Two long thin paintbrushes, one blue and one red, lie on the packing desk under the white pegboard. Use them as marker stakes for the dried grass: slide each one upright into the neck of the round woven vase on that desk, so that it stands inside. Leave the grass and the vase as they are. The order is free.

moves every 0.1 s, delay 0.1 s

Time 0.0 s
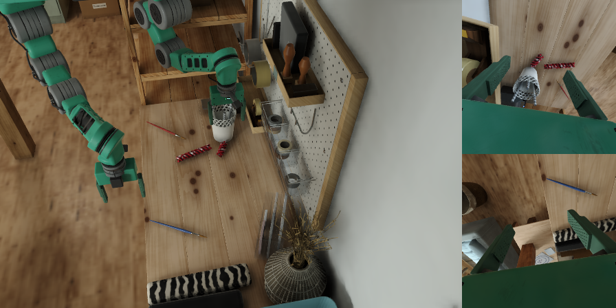C547 R421752439500600500598500518104e369713514 L500749522500600500402500482104e445721590

hold
B502499501
B508496505
B516491510
B525486515
B534482520
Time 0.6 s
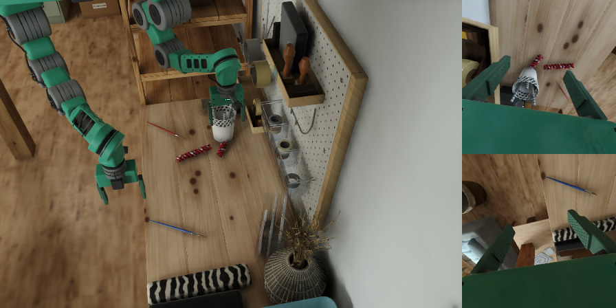C547 R422752435500600500598500520104e368713507 L499749519500600500402500480104e443721585

B542478525
B548475529
B553473532
B558470535
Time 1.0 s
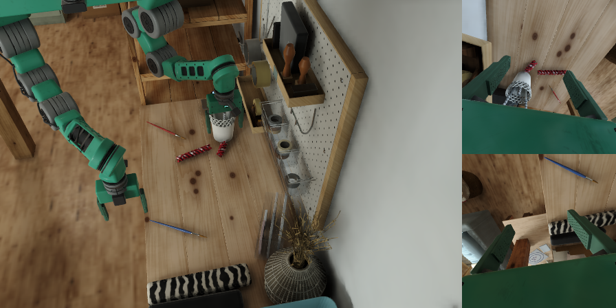C547 R427752419500600500596500527104e368713485 L497749509500600500404500473104e436721569

B561469537
B564467538
B566467539
B567466540
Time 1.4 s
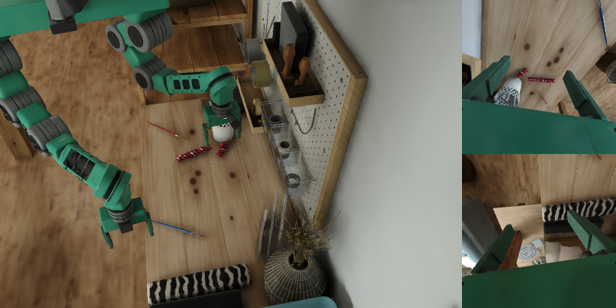C547 R435752396500600500593500537104e369713455 L496749493500600500407500463104e428721546

B565467539
B562468538
B560469536
B556471534
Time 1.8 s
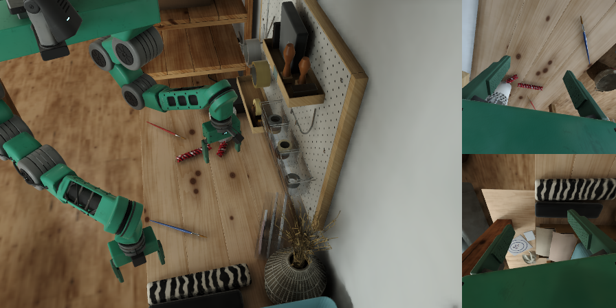C547 R447752373500600500588500547104e375713425 L496749476500600500412500453104e423721521

B550474530
B543478526
B537481522
B528485517
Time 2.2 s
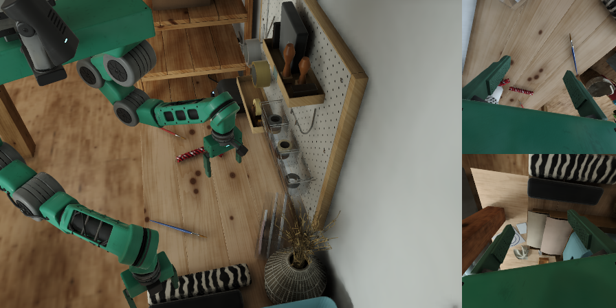C547 R457752356500600500584500554104e381713404 L498749463500600500416500446104e421721504

B520489513
B512493507
B505497504
B500500505
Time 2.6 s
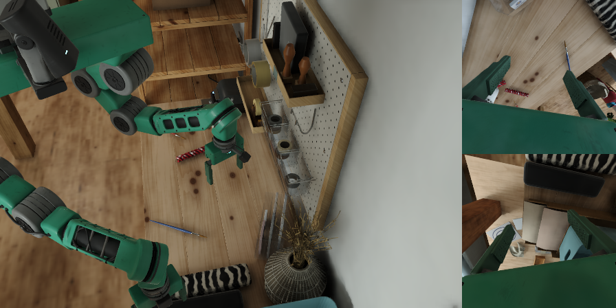C547 R461752350500600500582500557104e383713397 L499749458500600500418500443104e421721498

B498501511
B497500519
B496500527
B496500534
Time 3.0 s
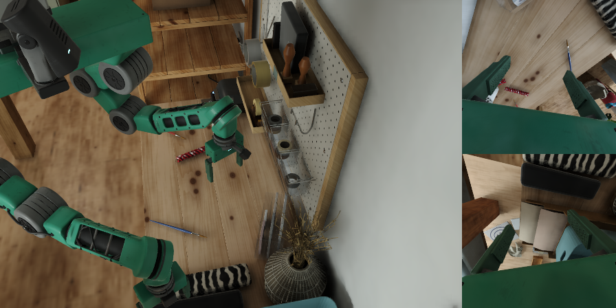C547 R465752354500600500580500560104e385713398 L499749464500600500420500440104e419721501

B495501541
B494501547
B493501553
B493500559
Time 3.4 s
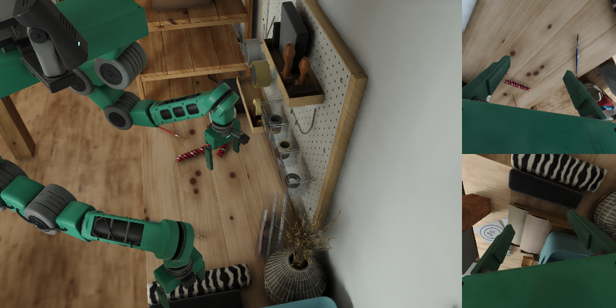C547 R478752370500600500571500571104e392713402 L496749483500600500429500429104e412721508

B492500564
B491501570
B490501574
B490501578
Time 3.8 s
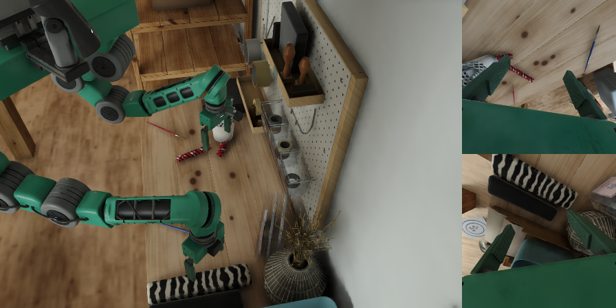C547 R490752390500600500558500581104e402712408 L489749504500600500442500419104e400721517

B490501581
B489501584
B489501588
B488500589
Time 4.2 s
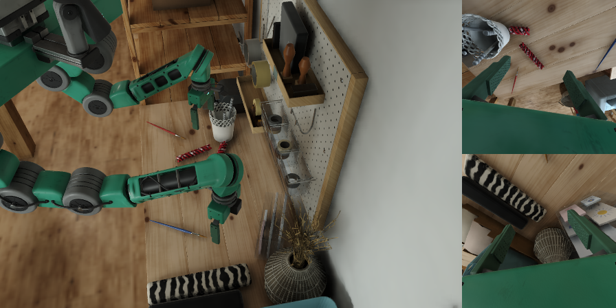C547 R502752421500600500537500593104e411712419 L474749532500600500463500407104e384721524

B488500589
B488501589
B489501590
B489501588
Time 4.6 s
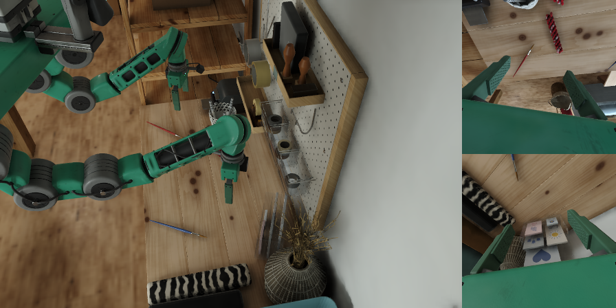C547 R505752457500600500513500599104e418712432 L450749558500600500487500401104e366721527

B489501588
B489501586
B489501583
B489501580
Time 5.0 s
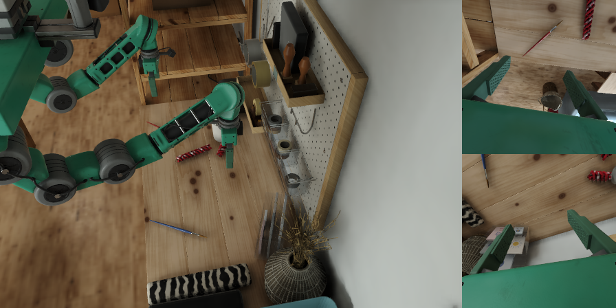C547 R500752492500600500488500599104e422712446 L422749576500600500512500401104e348721525

B490501577
B491500572
B492500568
B492501561
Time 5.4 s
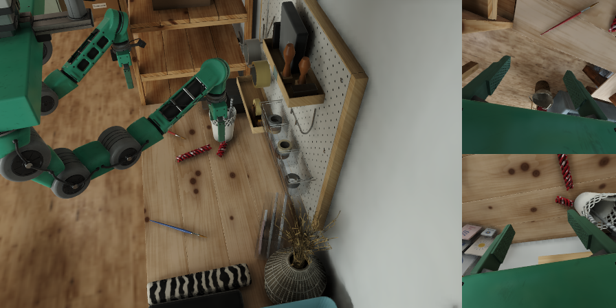C547 R488752520500600500467500594104e422712458 L394749585500600500533500406104e333721520

B493501556
B493501551
B494500545
B495500537
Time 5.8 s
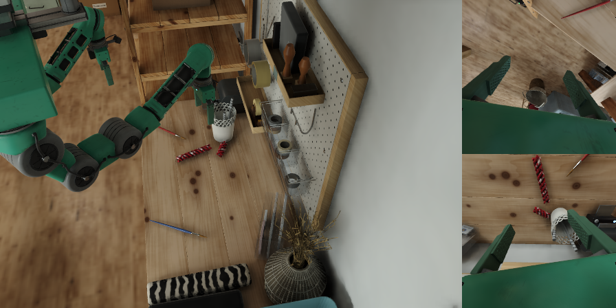C547 R475752540500600500451500587104e421712467 L371749589500600500549500413104e324721515

B496500531
B497501523
B498501516
B499500509
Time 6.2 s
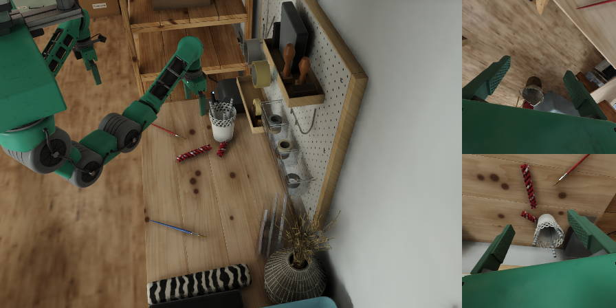C547 R469752548500600500446500584104e419713471 L362749589500600500554500416104e319721512

hold
hold
hold
hold
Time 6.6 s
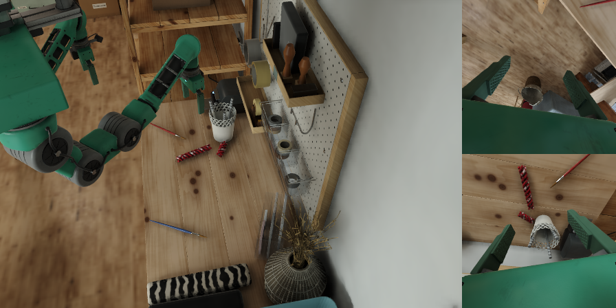C547 R468752549500600500445500583104e419713471 L360749589500600500555500417104e319721512

R499502500500497500460
R498504501500494500460
R496508503500489500460
R495511504500484499500
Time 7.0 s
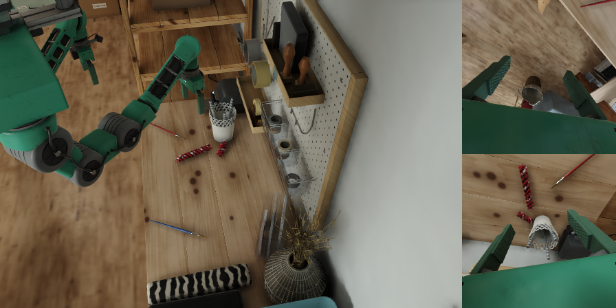C547 R467754549500600500438500579104e419713471 L360749589500600500555500417104e319721512

R494514504501481499500
R493514504501480500460
R494514504501480500460
R494514504501480499460
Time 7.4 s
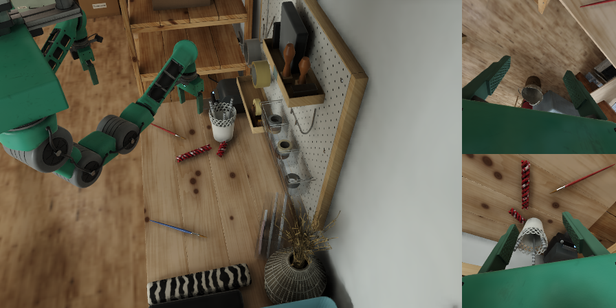C547 R464759551500600501419500559075e417715471 L360749589500600500555500417104e319721512

R493514504501480499465
R493513504500480500500
R494513504500480500500
R493514504501480500500
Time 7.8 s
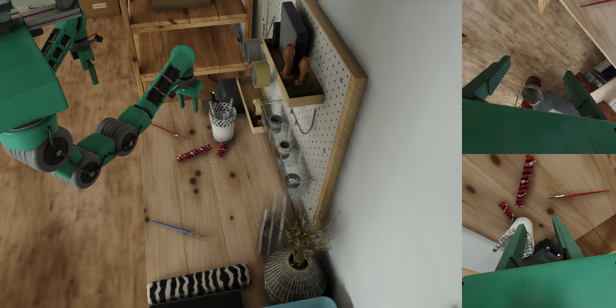C547 R462765553501600502406500534041e416717470 L360749589500600500555500417104e319721512

R493515504501480500500
R493515504501480500500
R494514504501480500500
R493513504501480500500
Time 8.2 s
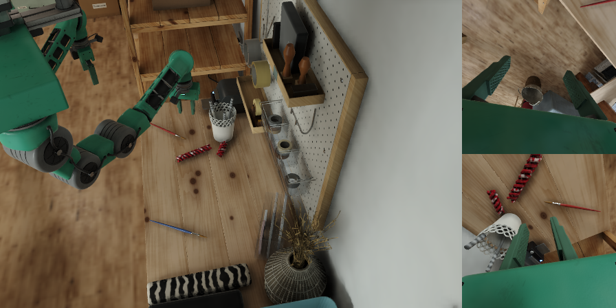C547 R459771554500600503400500506040e415719470 L360749589500600500555500417104e319721512

R493514504501480500500
R493514505501480500500
R493515504501480500500
R493513505501480500500
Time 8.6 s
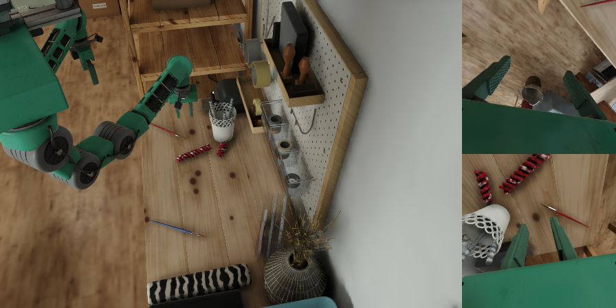C547 R456777556499600504403500474040e414721470 L360749589500600500555500417104e319721512

R493513504501480500500
R493514504501480500500
R493514503501480500500
R493514504501480500500
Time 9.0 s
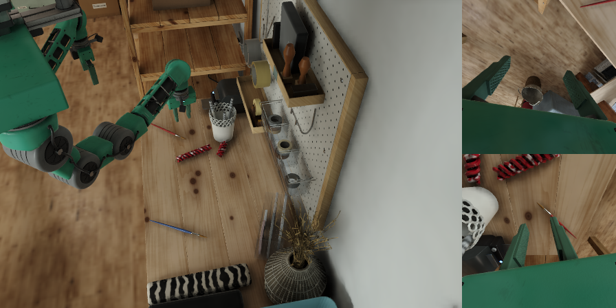C547 R453782557497600505413500451040e413722470 L360749589500600500555500417104e319721512

R494513504501480500500e499497503
R493514504500480501500
R493514504500480501500
R493515504501480500500
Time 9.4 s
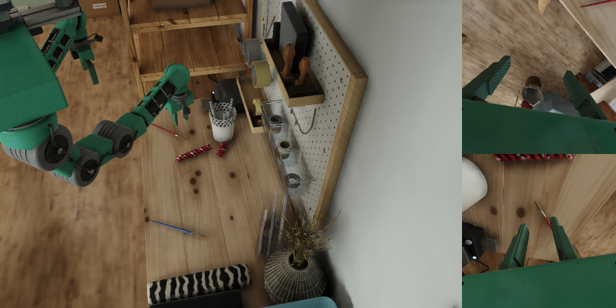C547 R450789559495600504433499426040e413720472 L360749589500600500555500417104e319721512

R494516503501483500500
R495519502501486500500
R497520502500491500500
R498517501500496500500
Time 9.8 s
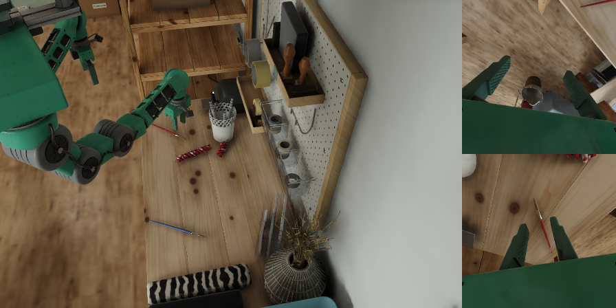C547 R448795560494600504446500416040e412721473 L360749589500600500555500417104e319721512

R499511501
R500506500
R501502500
hold
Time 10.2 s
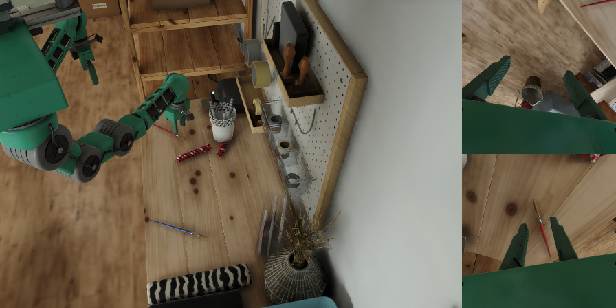C547 R448799560494600504447500415040e413721473 L360749589500600500555500417104e319721512

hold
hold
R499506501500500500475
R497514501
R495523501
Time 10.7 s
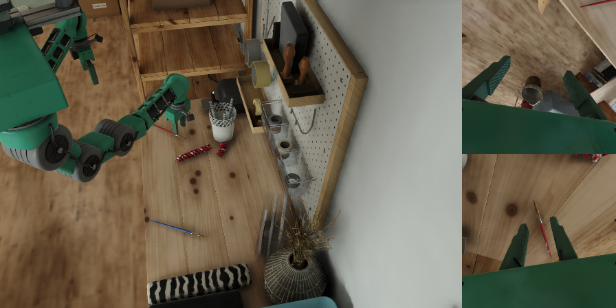C547 R448801561494600503447500415040e413721474 L360749589500600500555500417104e319721512

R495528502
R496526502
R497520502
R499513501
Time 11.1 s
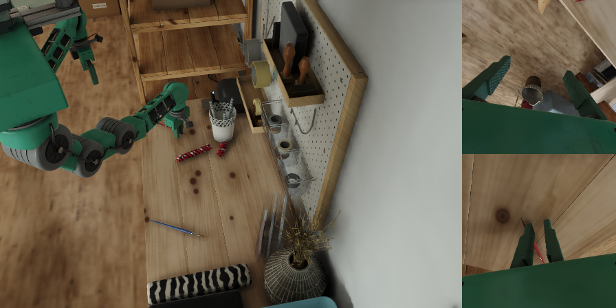C547 R446811561494600503447500415015e413721476 L360749589500600500555500417104e319721512

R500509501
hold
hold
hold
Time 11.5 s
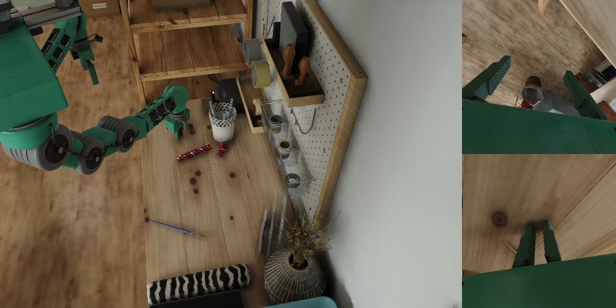C547 R446813561494600504447500415015e413721477 L360749589500600500555500417104e319721512

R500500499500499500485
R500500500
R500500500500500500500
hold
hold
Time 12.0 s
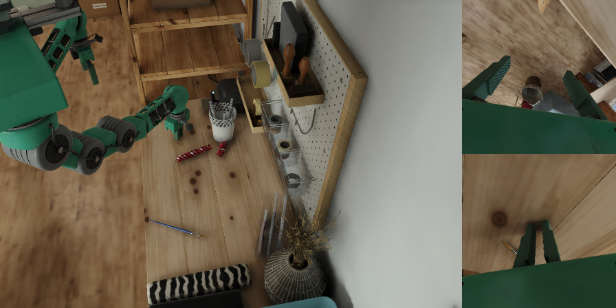C547 R446813561494600504447500415003e413721477 L360749589500600500555500417104e319721512

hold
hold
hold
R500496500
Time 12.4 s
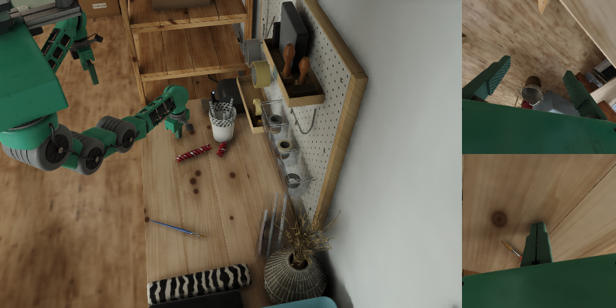C547 R446813561494600504447500415000e413721477 L360749589500600500555500417104e319721512

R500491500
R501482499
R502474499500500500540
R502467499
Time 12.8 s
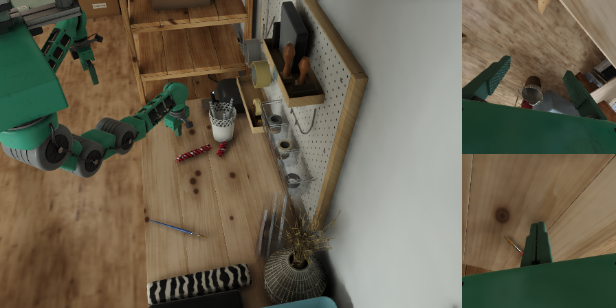C547 R447807561494600504447500415000e412722475 L360749589500600500555500417104e319721512

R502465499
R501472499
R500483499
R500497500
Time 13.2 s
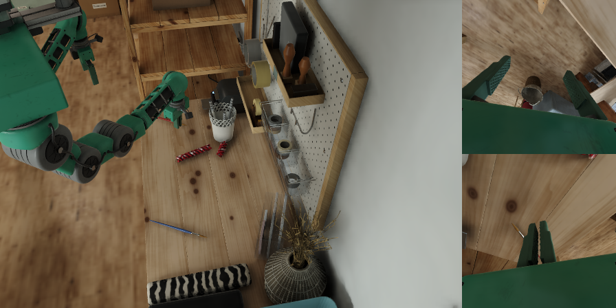C547 R447795561494600504447500415019e412722473 L360749589500600500555500417104e319721512

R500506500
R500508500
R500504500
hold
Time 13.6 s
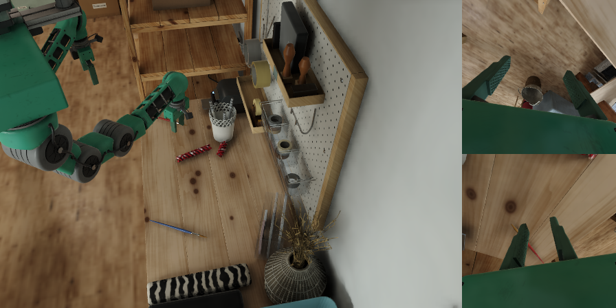C547 R447797561494600503447500415040e412722473 L360749589500600500555500417104e319721512

R500500500
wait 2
B502502504
B508509515
R500500501 B513515525
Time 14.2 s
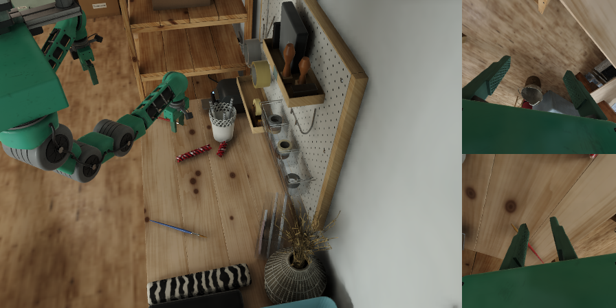C547 R446798563494600503448500414040e412722475 L359749590500600500557500418104e319721513

B513515526
B508509516
B509508513
B515513519
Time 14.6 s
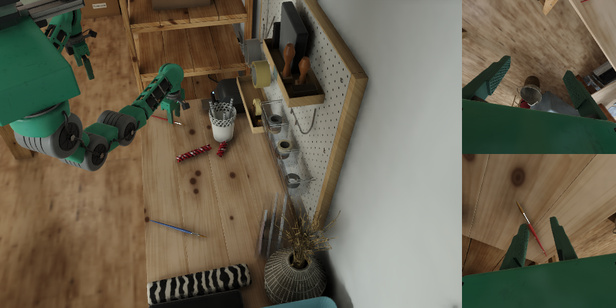C547 R441798574494600503453500412040e413722485 L353749596500600500561500421104e317721517

B520517525
B516514520
hold
hold
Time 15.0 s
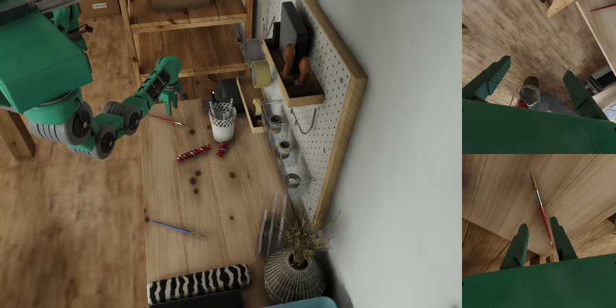C547 R438797588494600503458500409040e414722496 L348749605500600500565500424104e317721523

hold
hold
hold
hold
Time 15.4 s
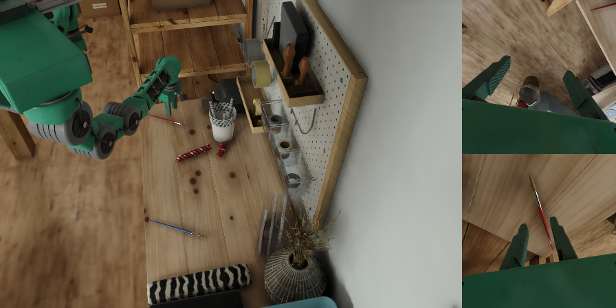C547 R438797587494600503458500409040e414722496 L348749604500600500565500424104e317721522

R505496496500499500500
R512492493500498500500
R518492489500497500500
R519496487500497500500
R514503490500497500500
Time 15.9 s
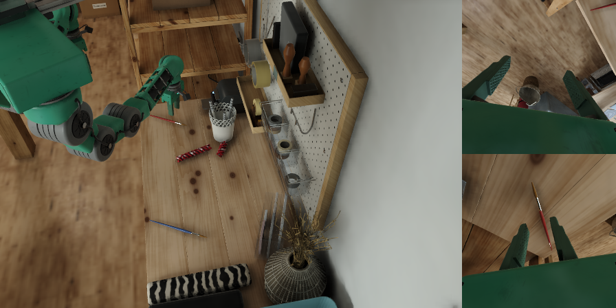C547 R443795584494600503461500408040e415723493 L348749604500600500565500424104e317721522

R508508494
R503509498
R501505500
hold
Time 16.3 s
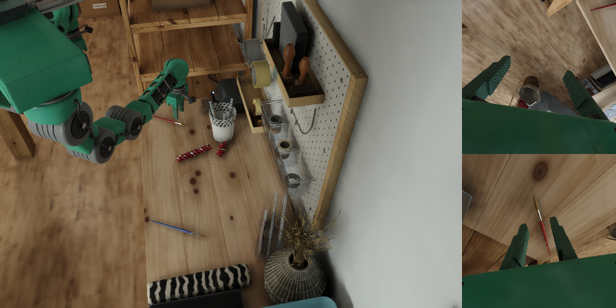C547 R446797581494600503462500407040e416723492 L348749604500600500565500424104e317721522

hold
hold
R500506500500500500475
R499511500
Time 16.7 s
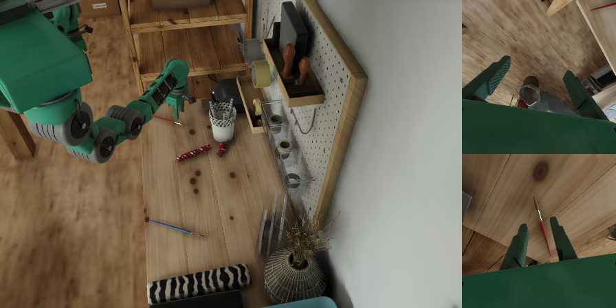C547 R446798582494600503462500407040e416723492 L348749604500600500565500424104e317721522

R499519500
R499522501
R499525501
R499522502500501500500
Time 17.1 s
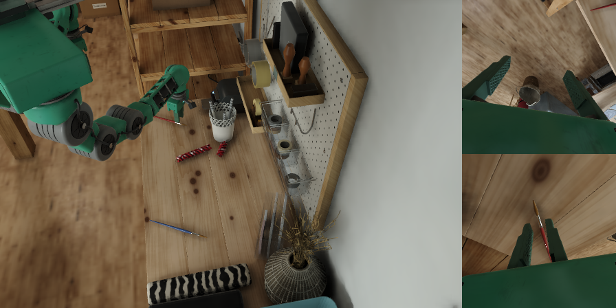C547 R446807582494600502462500407016e417724494 L348749604500600500565500424104e317721522

R499518501
R499513501
R500509500
R500506500
